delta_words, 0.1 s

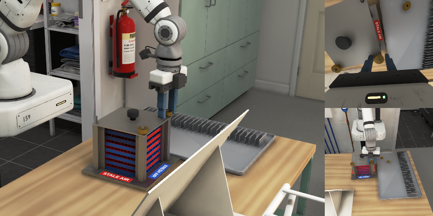R 26 486 1274, -1 100 0, 60 0 80, 36. Base. Camera 643, 1 35 94, 100 -3 0

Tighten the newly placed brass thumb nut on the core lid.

R right 0 cw 13 close 14 B500500500
